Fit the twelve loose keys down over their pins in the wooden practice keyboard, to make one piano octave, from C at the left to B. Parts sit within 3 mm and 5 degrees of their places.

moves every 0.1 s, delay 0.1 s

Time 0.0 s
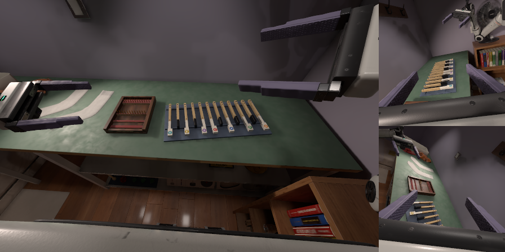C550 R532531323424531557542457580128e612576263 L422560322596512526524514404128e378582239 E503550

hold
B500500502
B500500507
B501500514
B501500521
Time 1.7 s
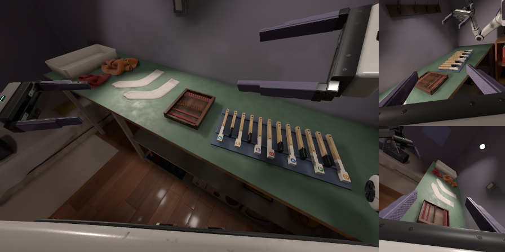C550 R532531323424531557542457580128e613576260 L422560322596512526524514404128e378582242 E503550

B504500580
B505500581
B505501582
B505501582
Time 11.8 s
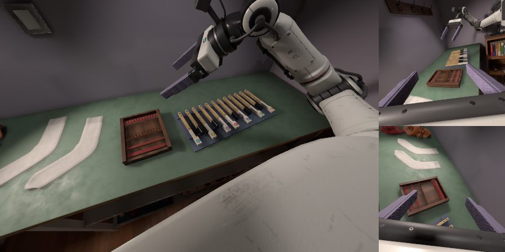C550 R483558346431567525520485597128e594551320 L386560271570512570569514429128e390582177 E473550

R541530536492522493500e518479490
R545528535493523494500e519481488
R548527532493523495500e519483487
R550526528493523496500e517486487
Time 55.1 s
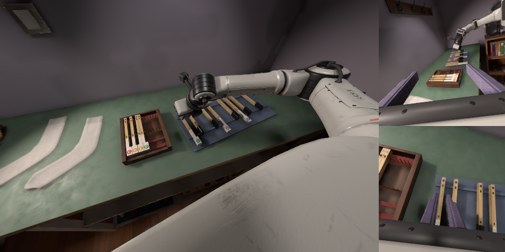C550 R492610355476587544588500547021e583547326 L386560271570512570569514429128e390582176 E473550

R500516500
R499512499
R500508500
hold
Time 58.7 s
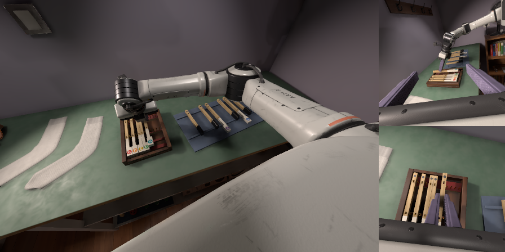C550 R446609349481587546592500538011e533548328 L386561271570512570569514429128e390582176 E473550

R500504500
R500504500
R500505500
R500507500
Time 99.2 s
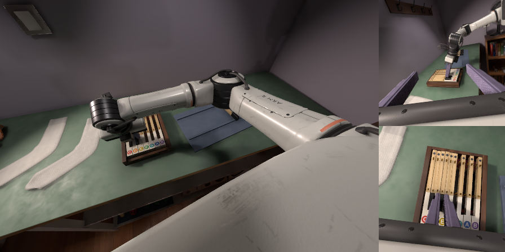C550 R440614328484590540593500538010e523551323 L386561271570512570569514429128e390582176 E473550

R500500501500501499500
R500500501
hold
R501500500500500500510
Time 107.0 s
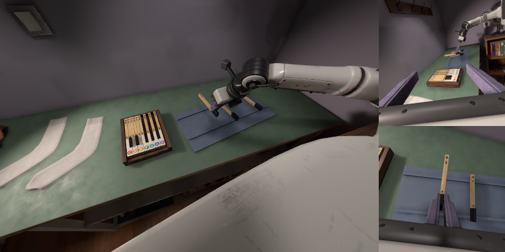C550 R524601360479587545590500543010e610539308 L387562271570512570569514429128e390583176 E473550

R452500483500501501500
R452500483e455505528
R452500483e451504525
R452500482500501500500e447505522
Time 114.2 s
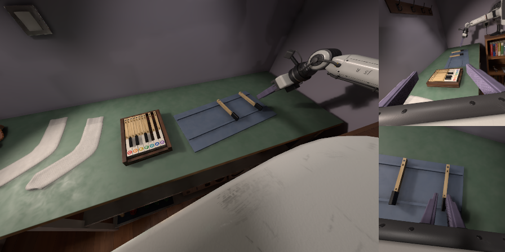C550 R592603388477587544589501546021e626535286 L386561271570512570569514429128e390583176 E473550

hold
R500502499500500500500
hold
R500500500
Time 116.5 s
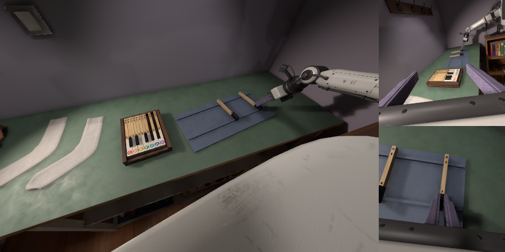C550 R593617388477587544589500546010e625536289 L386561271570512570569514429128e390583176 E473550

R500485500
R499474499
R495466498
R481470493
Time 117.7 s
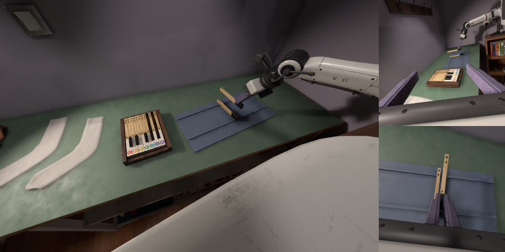C550 R555601373478587545590500544010e624535290 L386561271570512570569514429128e390583176 E473550

R451501482500501500500
R452501482e481506529
R452500482e477504531
R451499482500501501500e473503532
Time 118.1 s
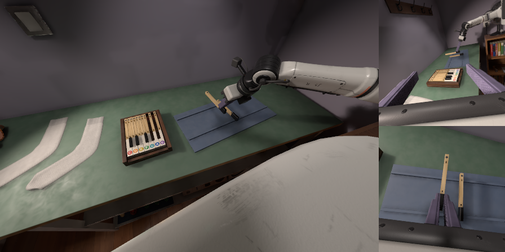C550 R534602365479587545590500543010e617539301 L386562271570512570569514429128e390583176 E473550

R451500482e469506532
R452500481
R452500481499501500500
R451500482
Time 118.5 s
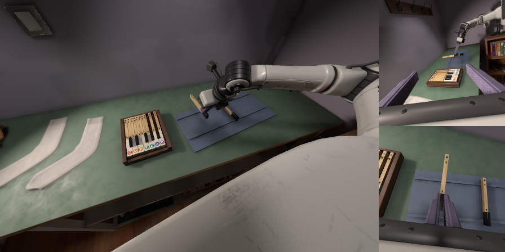C550 R512601356479587545591500542010e603541315 L386561271570512570569514429128e390583176 E473550

R451500482500501500500
R452500482e450503523
R452500481
R451499481500501501500
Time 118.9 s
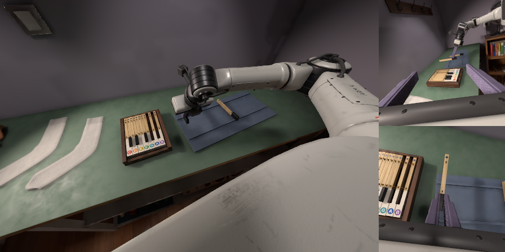C550 R490600348480587545591500540010e581542327 L387561271570512570569513429128e390582176 E473550

R451499482
R452500482
R452501482501501500500
R456505483
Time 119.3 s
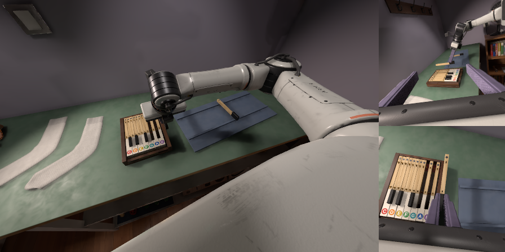C550 R469600339481587546592500539010e557544331 L386561271570512570569514429128e390582176 E473550

R463509486
R478513492500500501500
R492514497
R499509499
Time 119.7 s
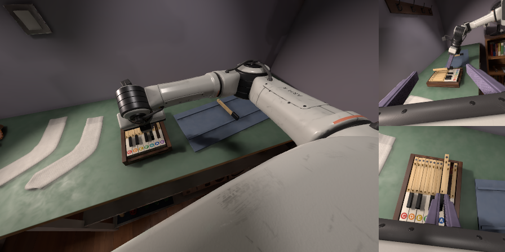C550 R456605334481587546593500538010e539547329 L387561271570512570569514429128e390582177 E473550

hold
hold
R501500500
R501501500
R501503500499501499500
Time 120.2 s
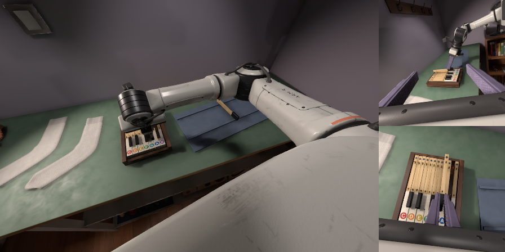C550 R456606334481587546592500538010e539548329 L386561271570512570569514429128e390582176 E473550

R500505500
R500505500500500500500e501499500
R500505500
R500506500
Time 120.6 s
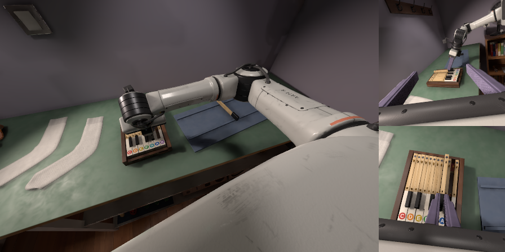C550 R456609334481587546593500538010e539549329 L386561271570512570569514429128e390583176 E473550

R501508500
R500508500
R500508500
R500507500
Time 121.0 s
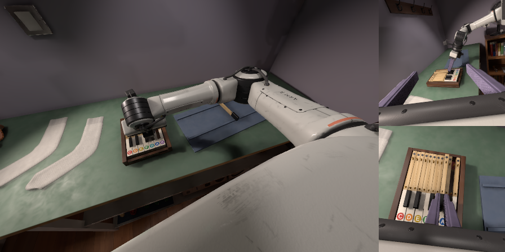C550 R456612334481587546593500538010e539551329 L386561271570512570569514429128e390583176 E473550

R501505500
hold
hold
hold
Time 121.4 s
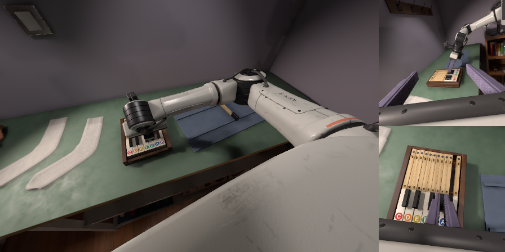C550 R456614334481587546593500538010e539552328 L386561271570512570569514429128e390583176 E473550

R500500500500500500510
R500500500500500500506
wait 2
R500497500
R500491500
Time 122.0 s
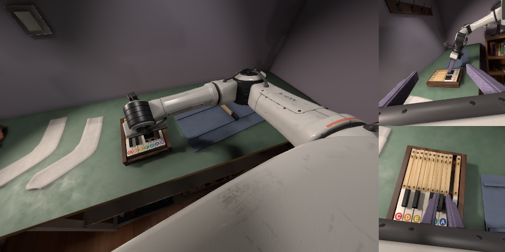C550 R456614334481587546593500538016e539552328 L386561271570512570569514429128e390583176 E473550

R503481501
R510472503
R522475508500500500505
R537488513
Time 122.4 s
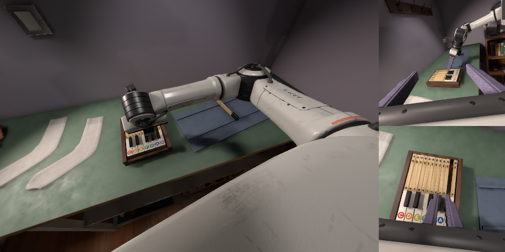C550 R458606335481587546593500538016e541548329 L386561271570512570569514429128e390583176 E473550

R546498515500499499500
R548501516500498499500
R548500516500498500500e557493495
R549500516
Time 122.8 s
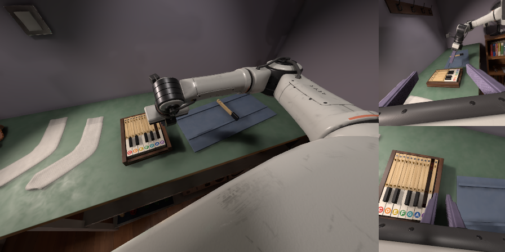C550 R476603341481587546592500539021e562546331 L386561271570512570569514429128e390583176 E473550

R549500516500499499500
R548499516
R548500516500499500500
R549500517500499500500
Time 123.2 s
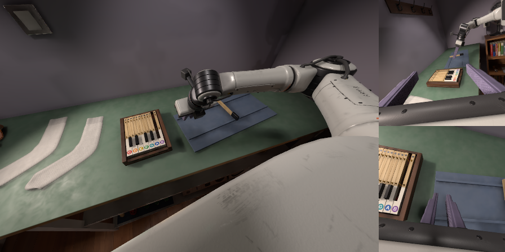C550 R498602349480587545591500541021e587543325 L386561271570512570569514429128e390582176 E473550

R549500517500499500500e545489469
R548499516500498500500
R548499516
R549500516500499499500
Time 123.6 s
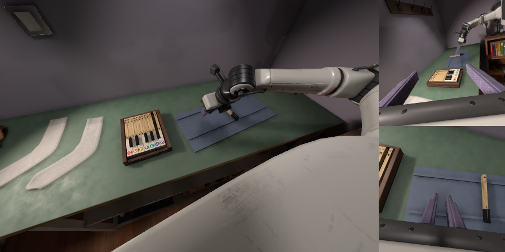C550 R520603356478586545590500544021e608540311 L386562271570512570569514429128e390583176 E473550

R548500517
R548500516500499500500
R547500515500498500500
R544501515
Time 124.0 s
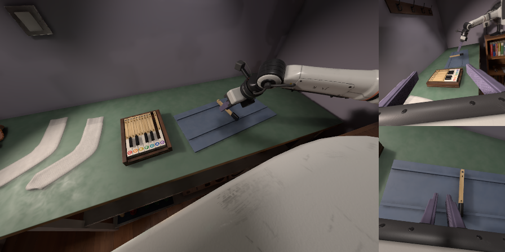C550 R541603364477587545589500545021e621537295 L386562271570512570569514429128e390583176 E473550

R534505512
R518510506
R506510502
R502505501500500500500
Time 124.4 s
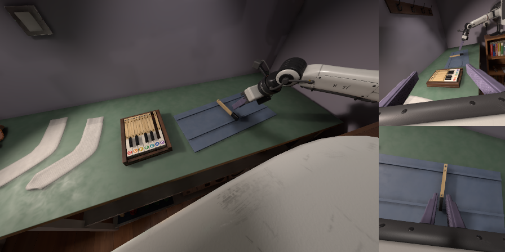C550 R556605369477587544589500546021e625535288 L386562271570512570569514429128e390583176 E473550

hold
hold
hold
R499506500
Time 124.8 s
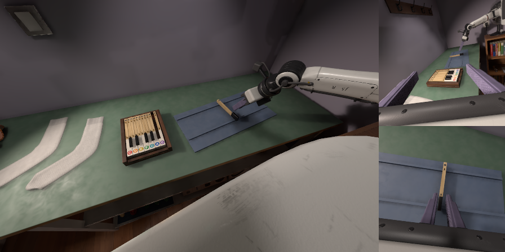C550 R556606369477587544589500546021e625535288 L386562271570512570569514429128e390583176 E473550

R499513500
R500517500
R500517499
R500515499
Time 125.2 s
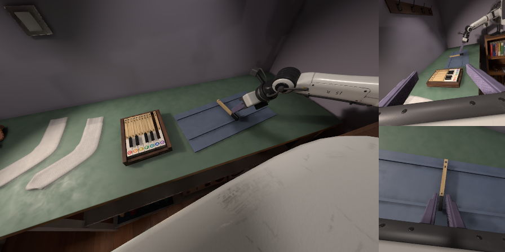C550 R556612369477587544589500546021e625535289 L386562271570512570569514429128e390583176 E473550

R500512500
R500508500
R500503500
hold
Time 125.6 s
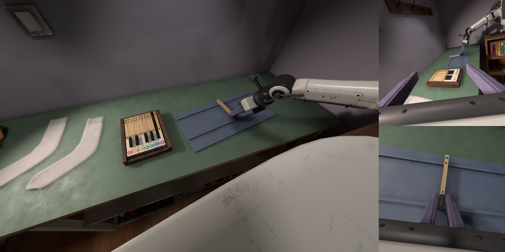C550 R556617369477587544589500546021e624536290 L386562271570512570569514429128e390583176 E473550

R500500500500500500479
hold
hold
hold
hold
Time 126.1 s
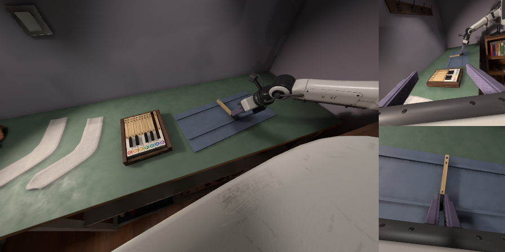C550 R556617369477587544589500546010e624536290 L386562271570512570569514429128e390583176 E473550

hold
R500494500
R500486500
R500474500
R496466499
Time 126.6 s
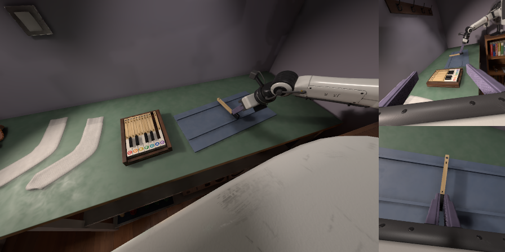C550 R556612369477587544589500546010e624535289 L386562271570512570569514429128e390583176 E473550

R481471494
R465481488500501500500
R455491486
R451497485500501500500
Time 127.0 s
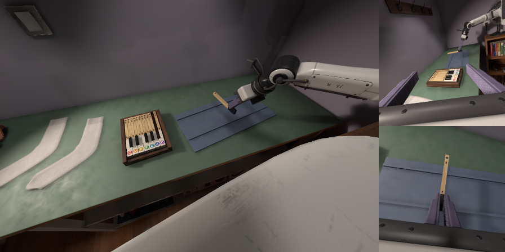C550 R545601365477587545589500545010e623536291 L386562271570512570569514429128e390583176 E473550

R451500484e477507535
R451500484500501500500e472504536
R451500484500502500500e468507536
R451500484e464508535
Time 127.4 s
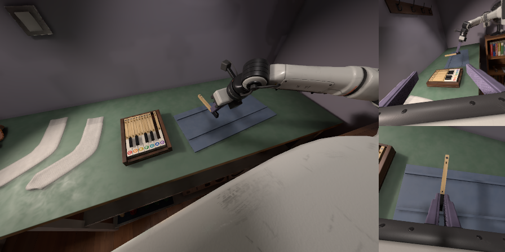C550 R523601358479587545590499544010e613538306 L386562271570512570569514429128e390583176 E473550

R451501484500501501500e458507533
R451500484500501501500e453505531
R452500484500501500500
R452500484500501500500
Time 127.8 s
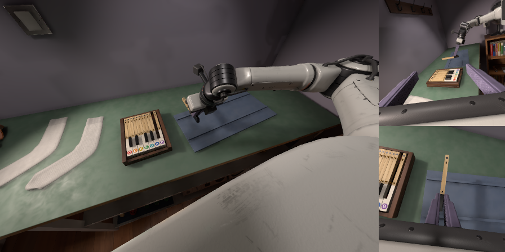C550 R502600350479587545591500542010e594541321 L386561271570512570569514429128e390582176 E473550

R451500484500501501500
R451500484500501501500
R452500484
R452500485501501500500
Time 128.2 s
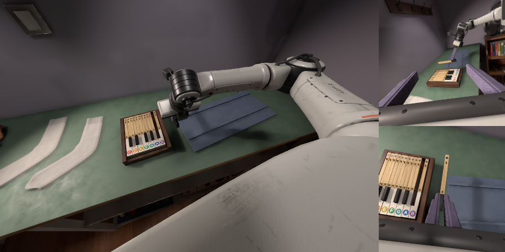C550 R480601343480587545592500540010e570544330 L386561271570512570569514429128e390582176 E473550

R456504486e449503501
R464510487500501501500e460502498
R479513493e477505497
R492513498
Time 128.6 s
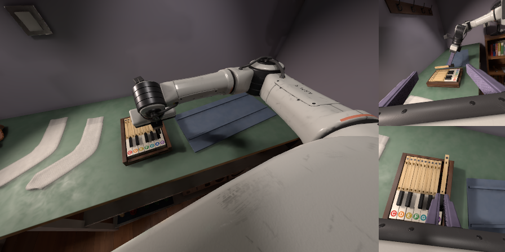C550 R462604337481587546592500538010e548546331 L387562271570512570569514429128e390583177 E473550

R499509499
hold
hold
hold
R501501501500500499500
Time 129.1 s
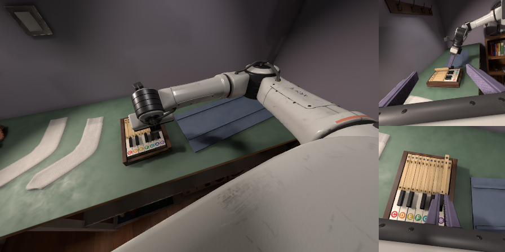C550 R461607336480587546592501538010e546548330 L386562271570512570569514429128e390583176 E473550

R501502501
R500503500
R500504500
R500505500500501500500
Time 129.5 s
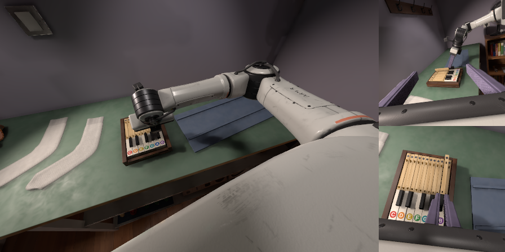C550 R462608337481587546592500538010e546548330 L386562271570512570569514429128e390583176 E473550

R500505500
R500507500
R500508500
R501508500
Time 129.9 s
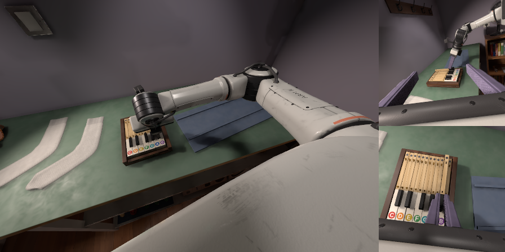C550 R462610337481587546593500538010e545550330 L386562271570512570569514429128e390583176 E473550

R501508500
R500507500
R500504500
R500502500
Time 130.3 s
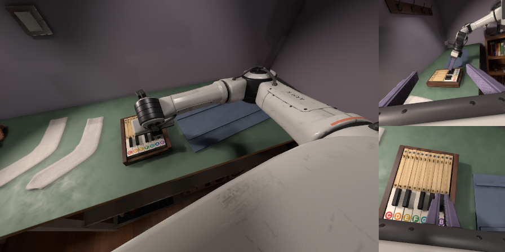C550 R462614337481587546593500538010e545551329 L386562271570512570569514429128e390583176 E473550

hold
hold
R501501500500500500510
R501501500500500500506
hold
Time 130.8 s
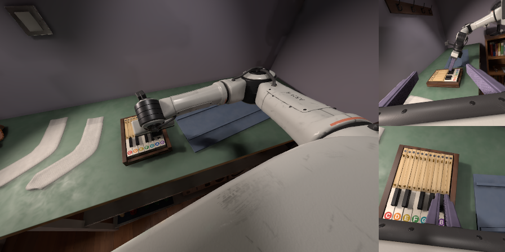C550 R462614337481586547593500538010e546552329 L386562271570512570569514429128e390583176 E473550

hold
hold
R499499500
R499498500
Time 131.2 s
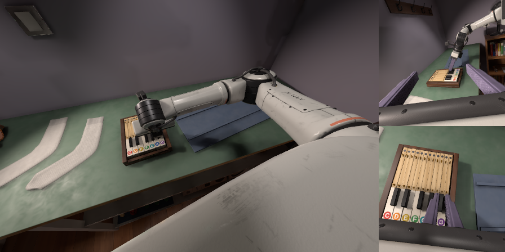C550 R462615337481587546593500538016e546552329 L386562271570512570569514429128e390583176 E473550

R500493500
R500485500
R497473500
R493462498500500500540
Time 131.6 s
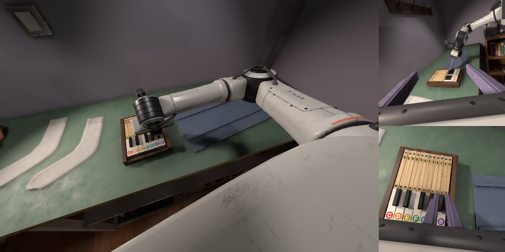C550 R462611337481587546593500538016e545550330 L386562271570512570569514429128e390583176 E473550

R485457495500500500540
R477457493500500500540
R475459493500500500540
R477462494500500500540
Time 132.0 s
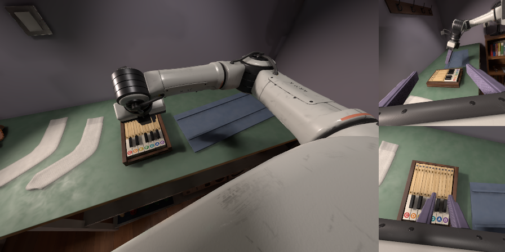C550 R455593335481586546593500538041e538542330 L386562271570512570569514429128e390583176 E473550

R483472495500500500540
R490483497500500500540
R495492499500500500540
R498498500500500500524
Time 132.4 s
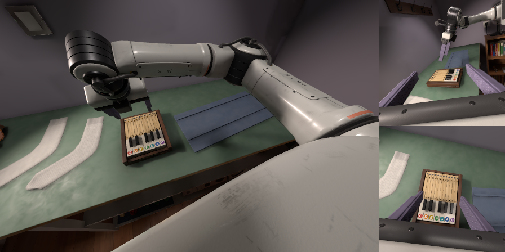C550 R448580332481587546593500538104e530535327 L387562271570512570569514429128e390583177 E473550

hold
hold
hold
hold
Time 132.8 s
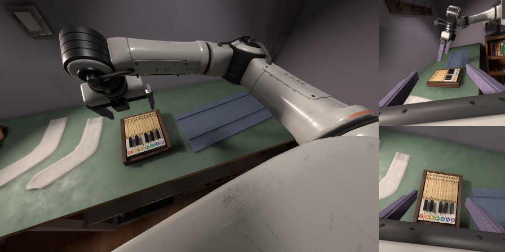C550 R447580332481587546593500538128e529534327 L386562271570512570569514429128e390583176 E473550

hold
hold
hold
hold
